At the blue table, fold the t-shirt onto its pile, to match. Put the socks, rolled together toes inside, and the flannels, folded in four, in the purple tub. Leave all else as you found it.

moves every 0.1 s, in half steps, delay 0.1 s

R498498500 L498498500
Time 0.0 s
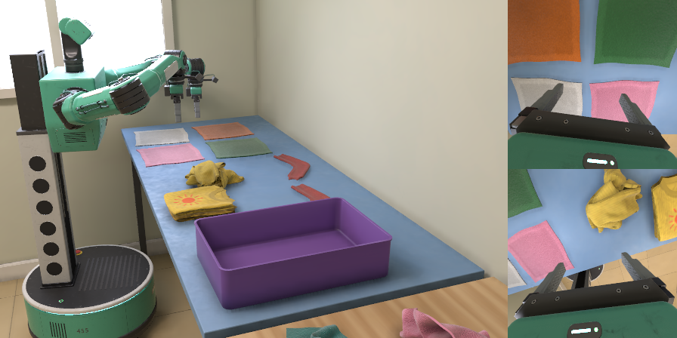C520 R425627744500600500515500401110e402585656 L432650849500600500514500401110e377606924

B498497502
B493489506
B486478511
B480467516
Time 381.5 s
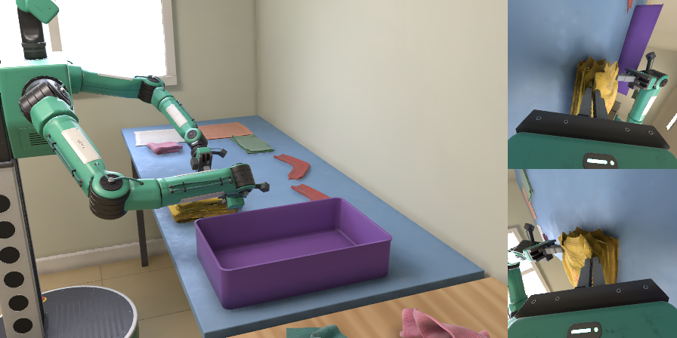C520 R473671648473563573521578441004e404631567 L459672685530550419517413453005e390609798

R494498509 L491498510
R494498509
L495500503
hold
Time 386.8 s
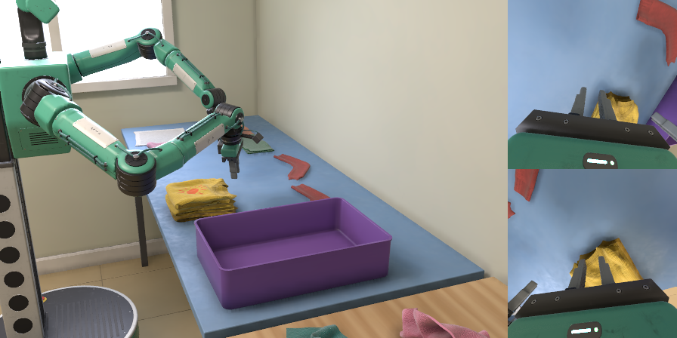C520 R482654661508598519479520404025e422620580 L474657715520596480546473415024e397561777

R502502533480518497500 L518498519523494506500e516520459
R500504533481516495500 L516496518523496508503e513524462
R499504529482516496500 L515494516519494507500e513530470
R500504527484516498500 L513496515517494506500e512534474
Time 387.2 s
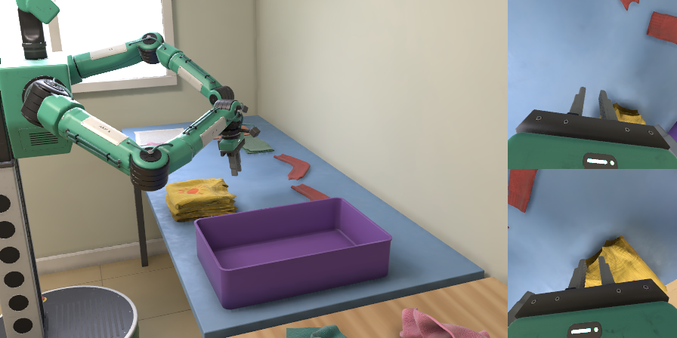C520 R483655668512599504467508406025e428620590 L479657718515599497551490415027e400565770

R500504525486512499500 L513498513516496504500e511530472
R499504520488510497500 L510500511514498503500e508528475
R499502512492506498500 L502498507508498502500
hold
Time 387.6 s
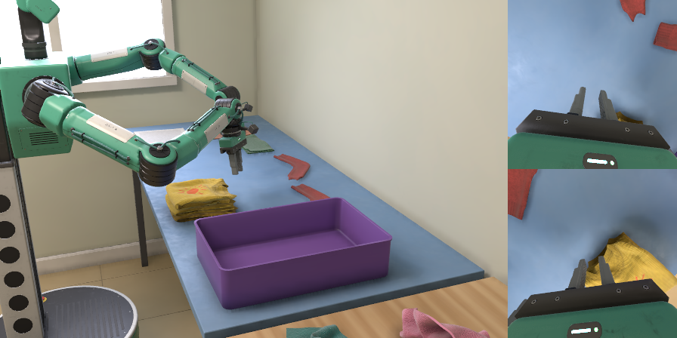C520 R484657672513599494460500409025e431621597 L481657721512599507553500415027e402569766

hold
hold
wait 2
L500498502
hold
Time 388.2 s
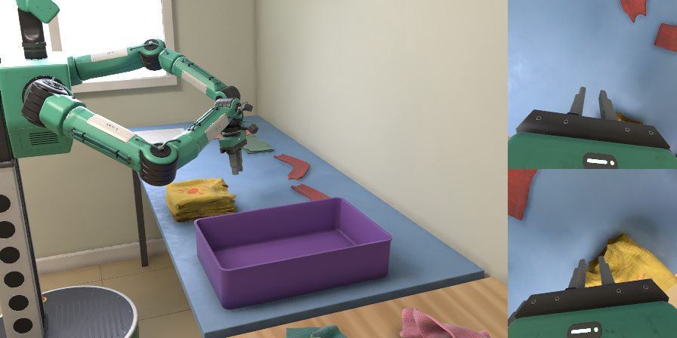C520 R484657672512599494460500408025e431621597 L481657721512599507554500416027e402569766

hold
L495498503
hold
hold
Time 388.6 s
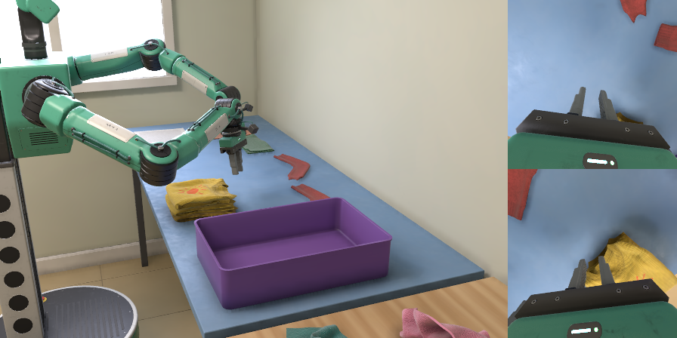C520 R484657672512599494460500408025e431621597 L481657721512599507554500416027e402569767

B502498500
B509493500
B519485501
B528476501
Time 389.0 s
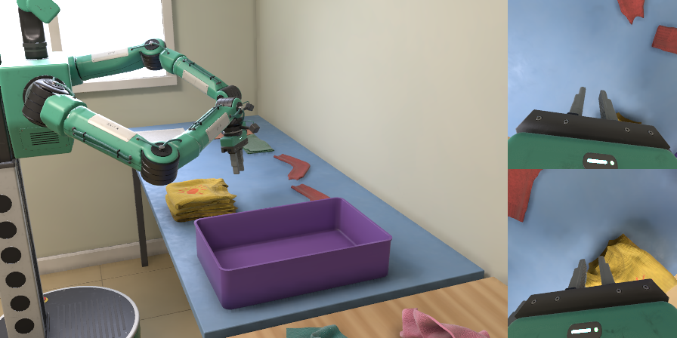C520 R487656671513599494460500408025e436621596 L485656720512599507554499416027e406569765

B536470501
B542465501
L498496500 B546461501
B548459502
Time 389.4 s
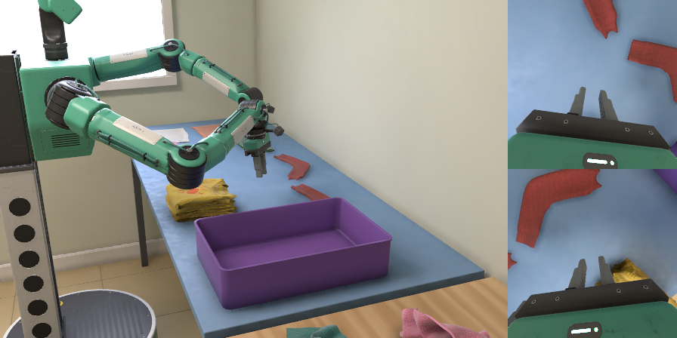C520 R510657663513599494460500408025e458621588 L507657712512599507554499416027e428569757

B548461502
B546462501
B542465501
B536470501
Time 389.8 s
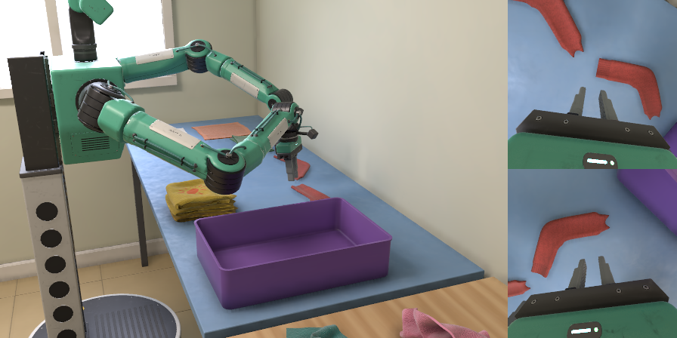C520 R535657655512599494461500408025e483621579 L532657703512599507554500416027e452569748

B528477501
B518484501
B509492501
hold
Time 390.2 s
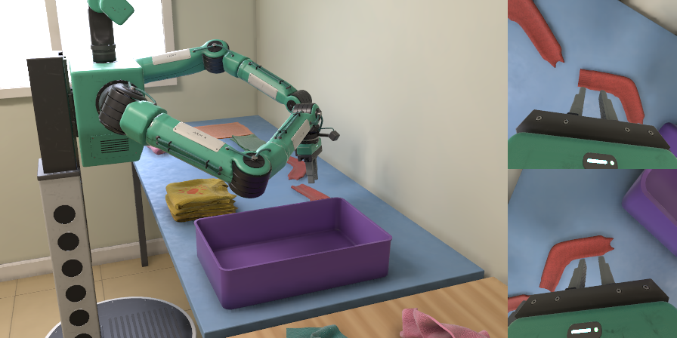C520 R546657651512599494461500408025e494621575 L543657700511599507555500416027e462568745

hold
hold
hold
R502512499 L502512499
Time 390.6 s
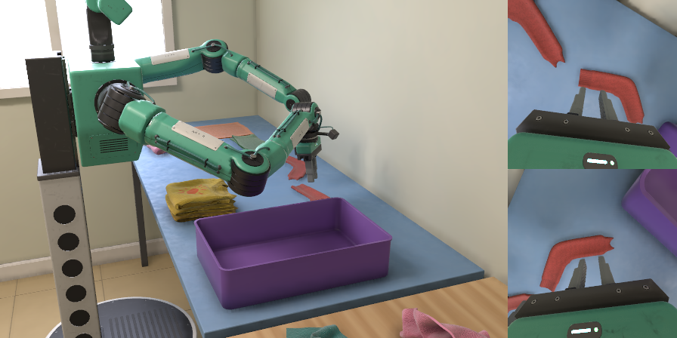C520 R545656651513599494461500408025e494621576 L542656700512599507555499416027e462569744

R500522498 L500522500
R499530496 L500532500
R501536496 L502536500e507550496
R503542495 L502542499500502500500
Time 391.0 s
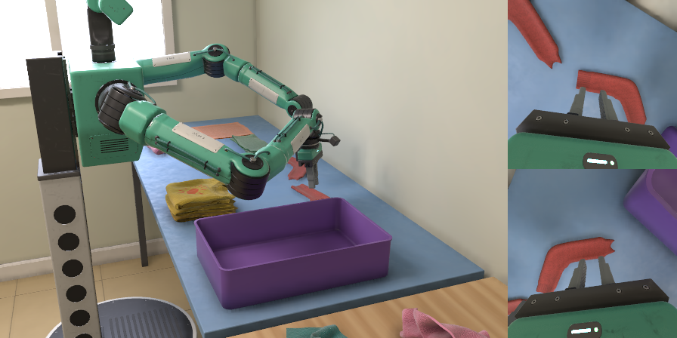C520 R546663650513599494461500408025e493623575 L543663699512599507554500416027e463575744

R501546494500502500500 L502546500
R501546494 L503546497
R501544494 L503546497
R501542494e497510503 L500544498e501556486
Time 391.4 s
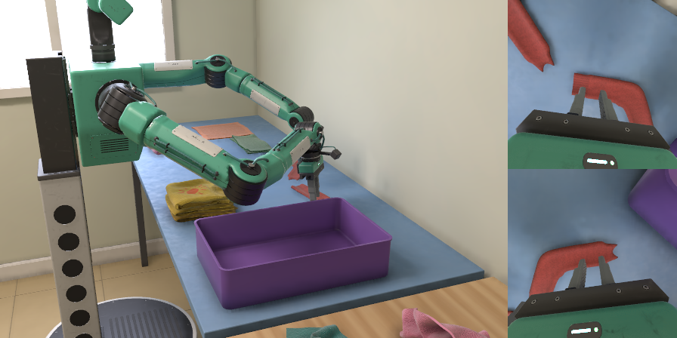C520 R547674649512599494460500408025e490627574 L544674699511599507554500416027e464584741

R501538496e495512503 L502538500e501552488
R501534496e495514503 L502534500
R500526498 L500524498500502498500
R500512498 L496512499
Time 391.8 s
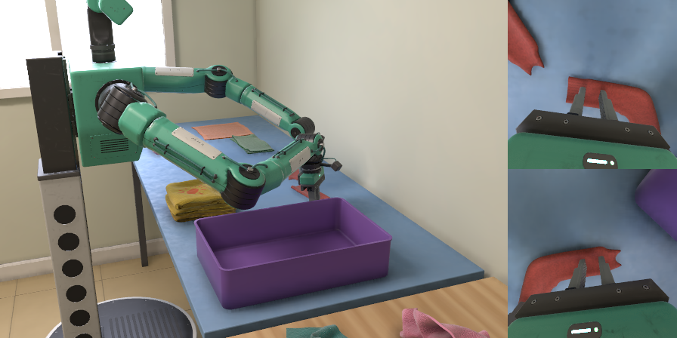C520 R548682648512599494460500408025e489629574 L545682698512599507553500415027e464592740

L498502501
L498498501
hold
hold
hold
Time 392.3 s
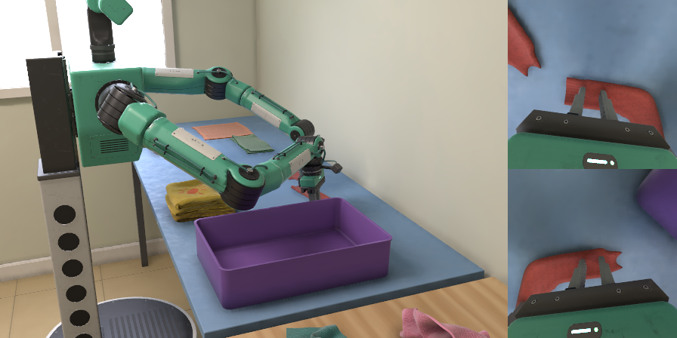C520 R548682648512599494460500408025e489629574 L545682698512599507553500415027e464592739

R498498500
R498502500 L498500501
R498504500 L498504501
R498504501 L498504501
R498504501 L498504501
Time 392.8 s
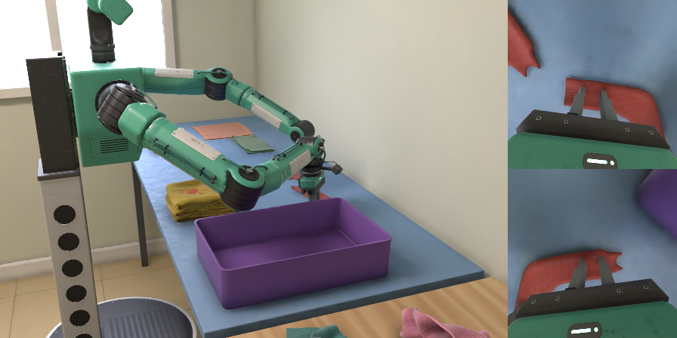C520 R548683648512599494460500408025e489630574 L546683698512599507553500415027e464593739

R498504501 L498504501
R498504500 L496504501
R498504500 L496504501500500500497
R498506500500502500495 L497504503500500500490
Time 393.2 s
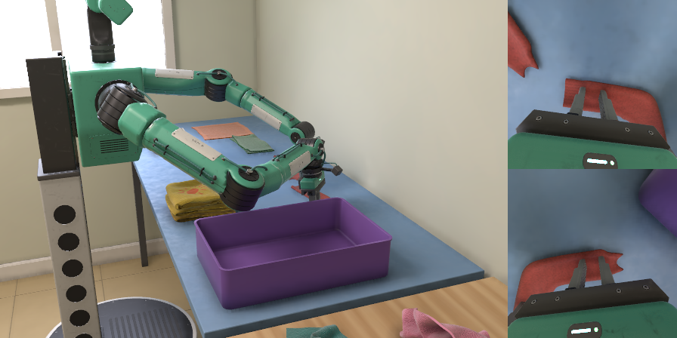C520 R548684648512599495460500408025e489630574 L545684698512599507553500415024e464594739

L500504502500500500495
R498504500 L500506502500500500504
L498504501
hold
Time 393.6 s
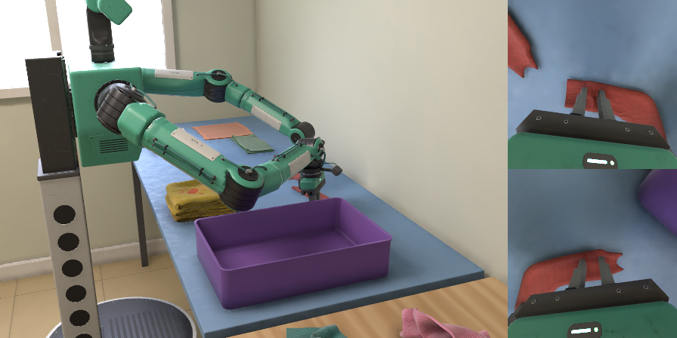C520 R548684648512599495459500409020e489630575 L546685698512599507553500415021e464595738

L497504503
R498506500500500500494 L497504503500500500492
hold
R498504500
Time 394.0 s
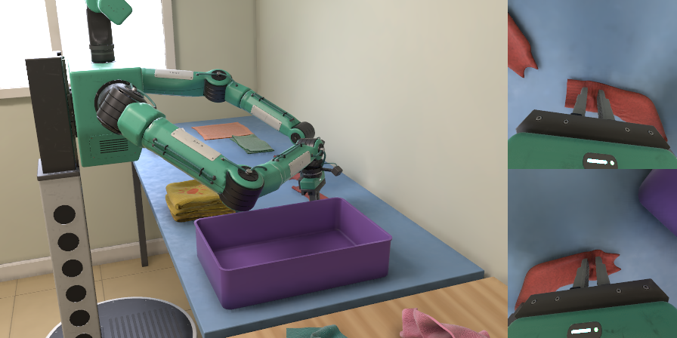C520 R548684648512599495459500409014e489630574 L546685698512599507553500415013e464595738

hold
R498504500498500500496 L498502501500500500497
L498502501500500500497
L497504503
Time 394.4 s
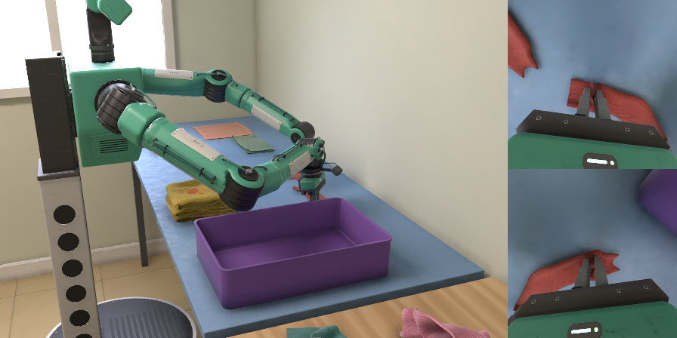C520 R548684648513599494460500409010e489630575 L546685698512599507553500415011e464595738

hold
R498504500500500500497 L498504501500500500496
L498502501
R498504500500500500504
L497504503500500500503
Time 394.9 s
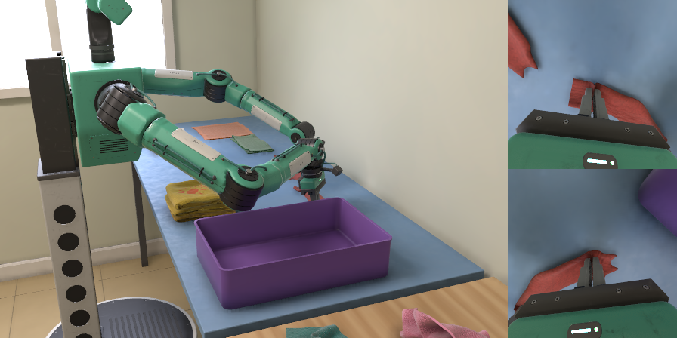C520 R548684648513599495460500409004e489630575 L546684698512599507553500415005e464595738

R498506500498500500495 L497504503500500500495
hold
R496504499
hold
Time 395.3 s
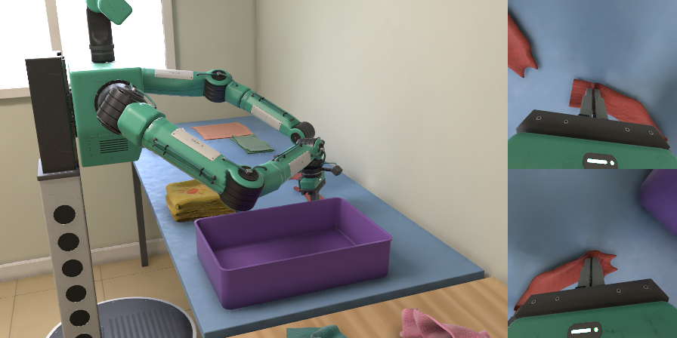C520 R548684648513599494460500409002e489630575 L546685698512599507553500415003e464595738

hold
R498506500
L497502503
R498504500
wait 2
R498504500500500500500
R498500500 L497498503
R498492500 L497490503
R498484501 L497482503
R497476503 L498476501
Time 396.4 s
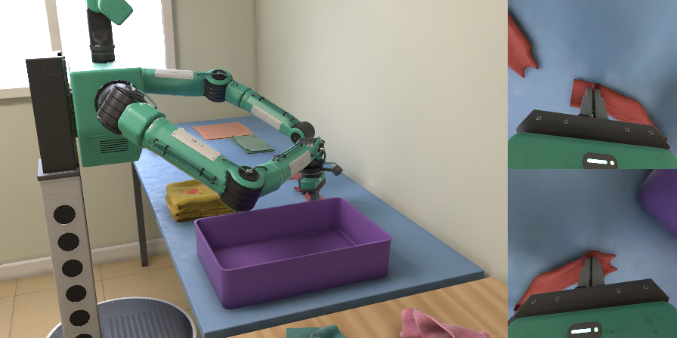C520 R548683648512599494460500408002e489630575 L546684698512599507553500415003e464593739

R497472505 L496472501
R496470507 L497472503
R498470510 L499472504
R499472512 L497472503
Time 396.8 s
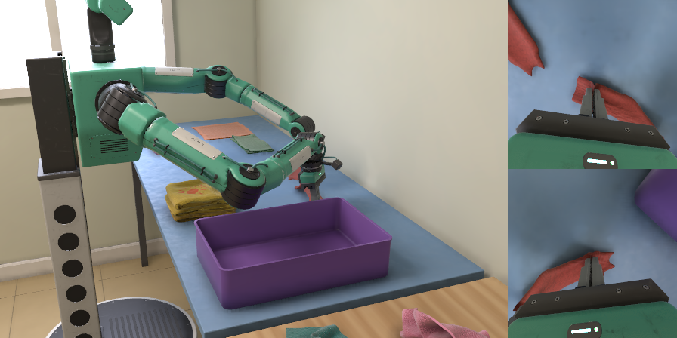C520 R548678649513599494460500409002e490628575 L546678699512599507553500415003e464590741

R499472514 L497472503
R496474516 L497472503
R497474522 L496474507
R495474528e506498518 L496474518e499484506
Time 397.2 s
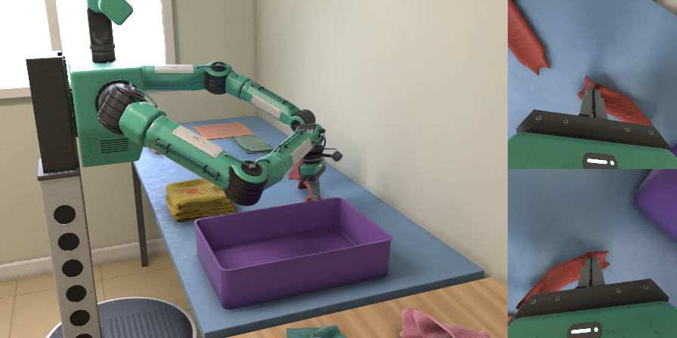C520 R548672652513599494460500409002e492627578 L546672699512599507553500415003e464587743

R495474538e515490532 L495474530
R495472548 L492470543
R492472558 L487472554
R490474566 L486472567
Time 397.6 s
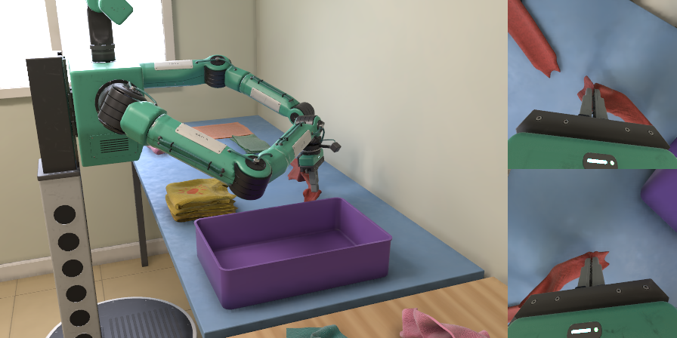C520 R548667661512599494459500409002e495625586 L545667706512599507553500415003e462581751

R491474572 L486474575
R490476576 L485476581e483482554
R492480578 L484478585e481482553
R489482580 L484482585e479492555
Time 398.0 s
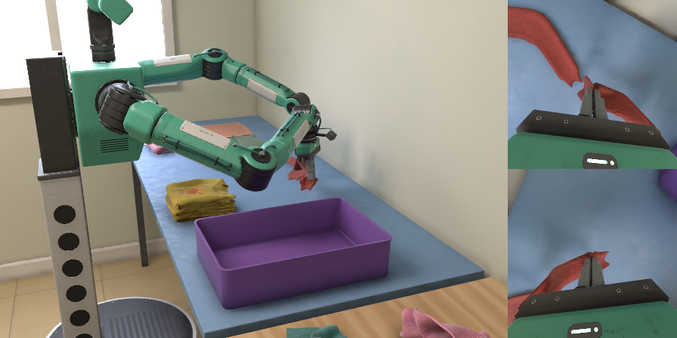C520 R546662677512599494460500409002e499624601 L542662723512599507553500415003e458576764

R489486580 L486484583e478494550
R490490576 L485490579
R491494570500498498500 L487494573502498500500
R494494568500496498500 L488496569502496500500
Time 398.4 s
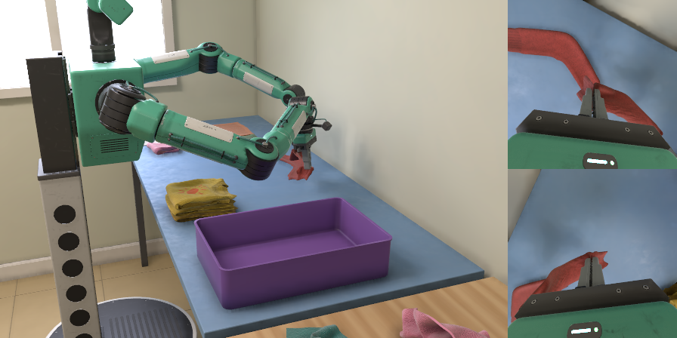C520 R545660693512599494460500409002e500622616 L540659741512599507553500415003e452574776

R492496566500496500500 L488496565500496500500
R493498564502496500500e497484563 L489498563500496500500e486504525
R493500562502494499500 L491500562500496500500e487504521
R492498560500494498500 L492498558502496500500e490508518
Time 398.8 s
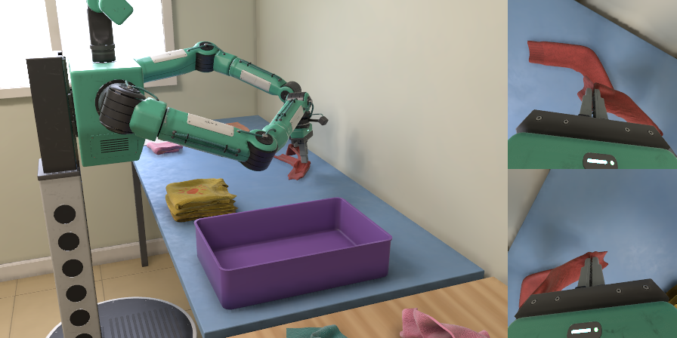C520 R544660708513599495462500407002e499619629 L538659755511599508556500417003e448574783

R492500558500496500500 L490500557502496500500e487510520
R493500556500496500500 L491500555500496500500e490512518
R493500554 L491500553500496500500e490510516
R494500552500496498500 L492500550500496500500
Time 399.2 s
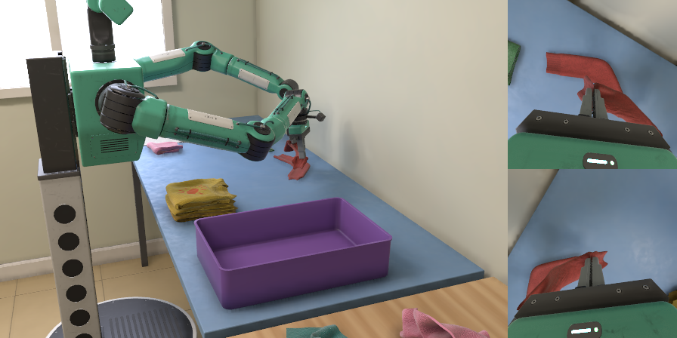C520 R543660721513599495466500406002e497616642 L537660768511599508558500419003e444574788

R495502548 L493500546500496500500
R496502544502496500500 L492502541502496500500
R494502542502496500500 L493502539
R495502538 L494504535500498500500
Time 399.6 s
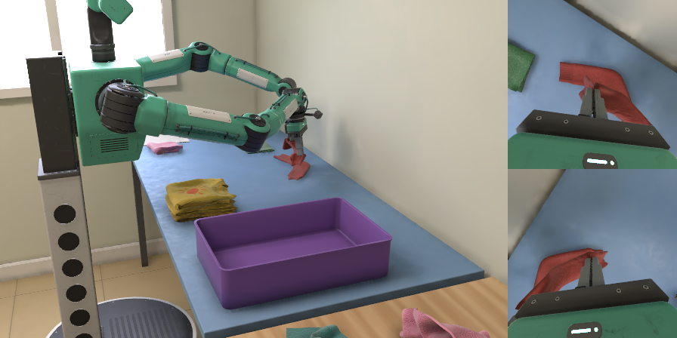C520 R542661732513599496468500405002e493613653 L535660778511599509560501420003e442576792

R496502534500498498500 L494502534500498500500
R494502532 L496502532500496500500
R495500521500498500500 L497500520
L497498505
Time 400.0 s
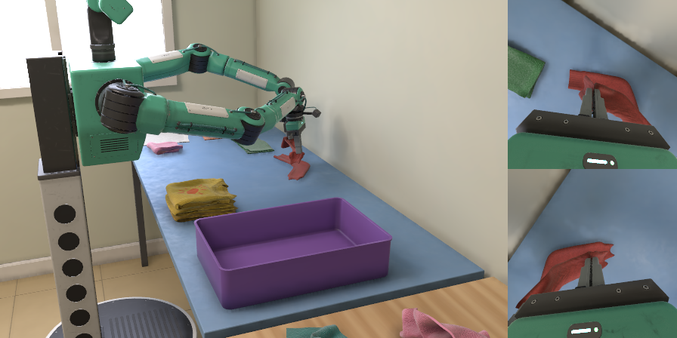C520 R541662740513599496469500405002e489611662 L535662786510599509562500422003e440578794

R499498498 L498496500
hold
hold
hold
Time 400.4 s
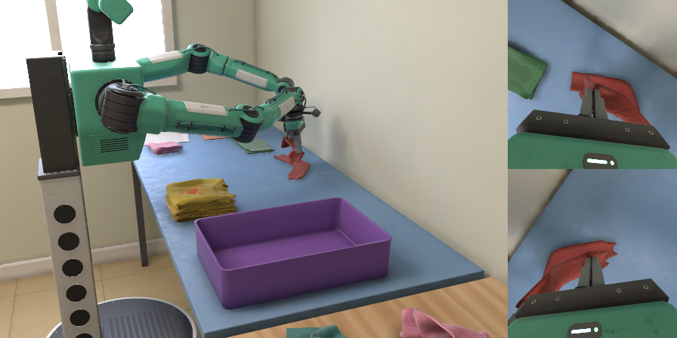C520 R542662741513599496470500405002e489611662 L535661787510599509562500421003e440578794

hold
R498498493 L497498495e511502490
L498496493
L499496494
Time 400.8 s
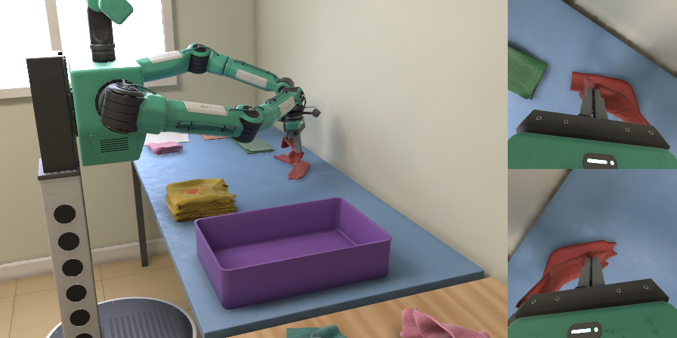C520 R541662741513599496470500405002e489611661 L534662786510599509562500422003e440577794

hold
hold
hold
hold
R500502498 L506502501
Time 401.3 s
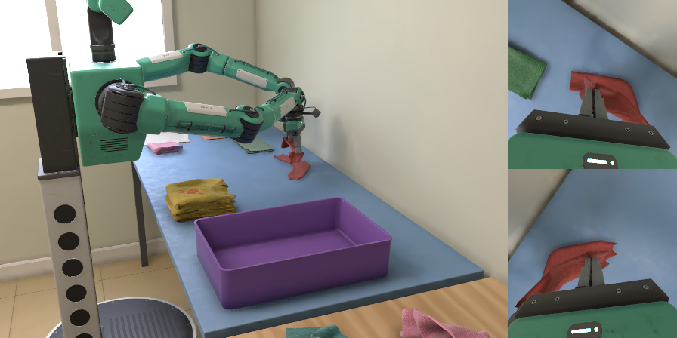C520 R541662741513599496470500405002e489611661 L535662786510599509562500422003e440577793

R502506499 L516508504
R504510499 L522514503
R506514499 L521518505
R504516499 L518516502504500499500
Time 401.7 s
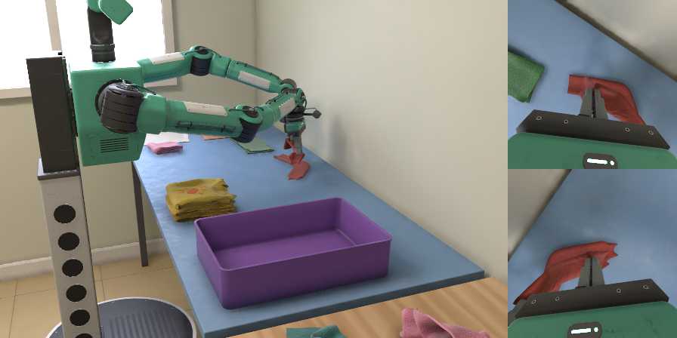C520 R543664741513599495470500405002e488611663 L538664787510599509562501422003e444581789

R500516498500500498500 L514516501506500499500
R499514498501498496500 L510514500510500500500
R499514498499498494500 L508514500514500501500
R499514496498500493500 L505512497514502501500
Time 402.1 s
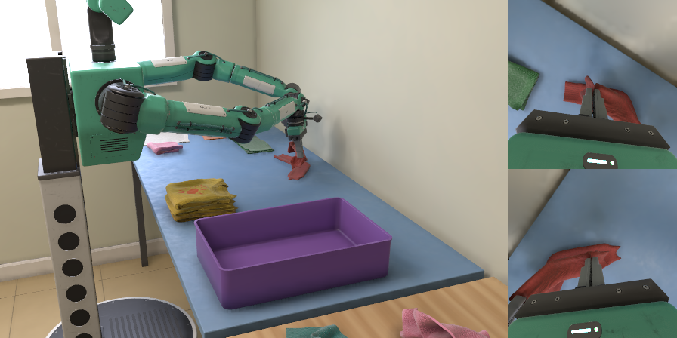C520 R543668741515599496470500405002e487613664 L542668788510599514562505422003e448584785

R497512497498500493500 L502510499514502501500
R497510497499500494500 L500506498512500503500
R497508497501500496500 L499504498508500502500
R499504496500500498500
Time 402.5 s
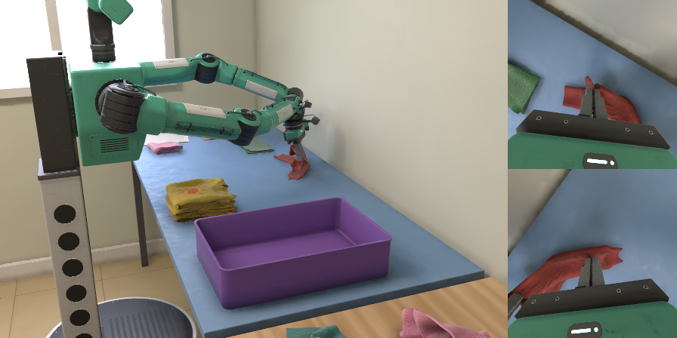C520 R543671741519598494470500405002e487615663 L543671788508597523561513422003e450586781

L497498497502500500500
hold
hold
hold
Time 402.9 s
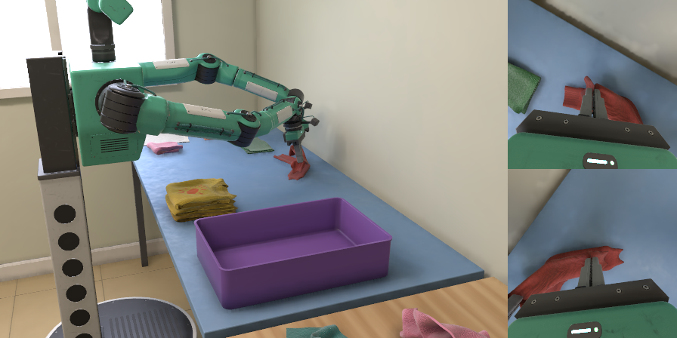C520 R543672741520598494470500405002e487615663 L543671788508597524561514422003e450586781

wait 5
R497500495 L495500497
R497502495 L491506494
R495506495 L489508493
R495506495 L487510495e503504497
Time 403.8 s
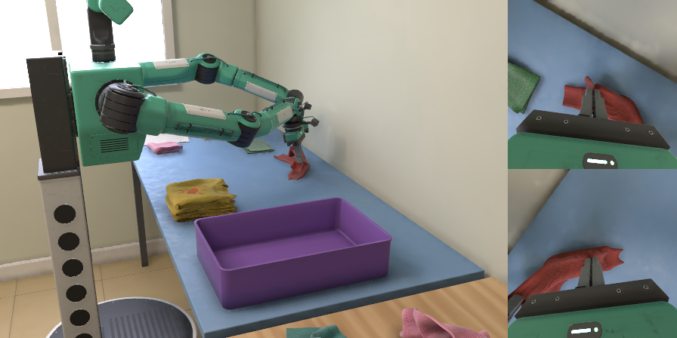C520 R543673741520598494470500405002e487615663 L542673788508597524561514422003e449586782

R496506493 L485510494
R494508492 L481510493
R493510494 L477512492
R493510494 L477514494
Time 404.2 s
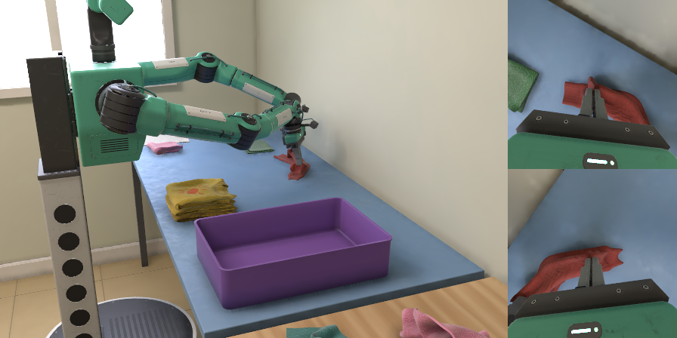C520 R542675741520598494470500405002e487617662 L538676787508597524561514422003e448584784

R491510494 L481512495
R491510494 L484510496498500500500
R493508494 L489508495494500499500
R495508495 L493508496490500498500
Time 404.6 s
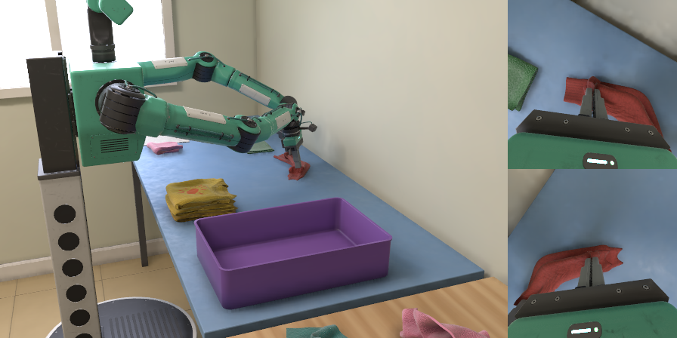C520 R541678740520598494470500405002e487619661 L535679786509597522561512422003e446585787

R495508497501500502500 L492508498490500498500
R495508497501500504500 L492506498492498498500
R495506495501500506500 L495504497492498498500
R497504495503500505500 L495502495492500498500
